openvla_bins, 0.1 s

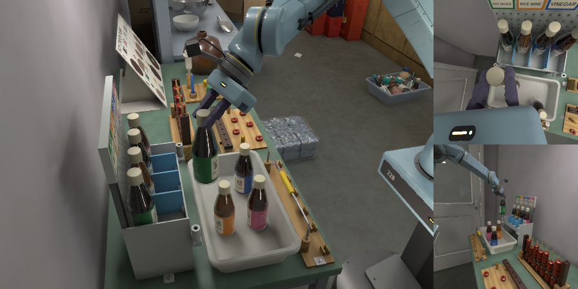R -31 -57 655, -62 77 13, -50 -52 69, 27. Base. Camera 726, -2 -79 -61

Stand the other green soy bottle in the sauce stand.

122 133 122 128 117 119 68 128 128 128
